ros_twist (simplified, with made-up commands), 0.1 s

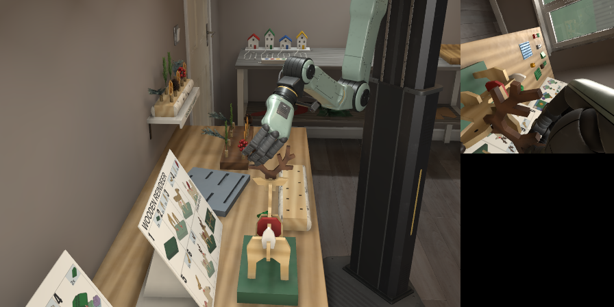R 612 144 299, 47 -33 -82, 53 84 -3, 4, tips 20 44 149, 27 68 150, 5 66 149, -16 61 145. Base. Camera 1293 1110 834, -48 -78 -41, -85 53 -2

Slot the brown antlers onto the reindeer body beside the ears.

twist: {linear: {x: 0.003, y: 0.004, z: -0.034}, angular: {x: 0.00, y: 0.00, z: 0.00}}
gripper: {position: 0.000}
thumb: {thumb_x: 0.000, thumb_y: 0.000, thumb_z: 0.000}
index: {index_x: 0.000, index_y: 0.000, index_z: 0.000}
middle: {middle_x: 0.000, middle_y: 0.000, middle_z: 0.000}
ring: {ring_x: 0.000, ring_y: 0.000, ring_z: 0.000}
cmd_vel: {linear: {x: 0.000, y: 0.000}, angular: {z: 0.00}}
